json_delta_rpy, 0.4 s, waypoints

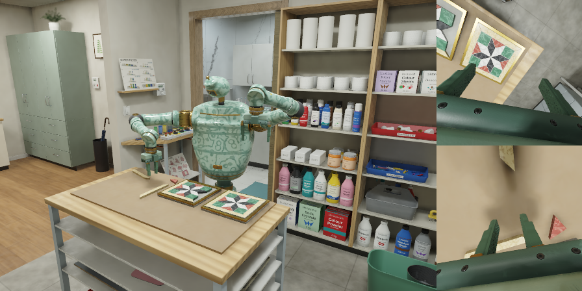R 404 -316 960, 1 0 -100, -89 45 -1, 37. L 481 285 1218, 0 0 -100, 0 100 0, 110. Base. Camera 1872 508 1555, -93 -27 -26, -28 96 0

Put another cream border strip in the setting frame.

{"right": {"position": {"x": -92.0, "y": -129.6, "z": -1.4}, "rotation": {"roll": 0.0, "pitch": 0.3, "yaw": -5.5}}, "left": {"position": {"x": 0.0, "y": 0.2, "z": 0.0}, "rotation": {"roll": 0.1, "pitch": 0.0, "yaw": 0.0}}, "base": {"forward": 0.0, "left": -0.1, "turn_left": 0.0}}
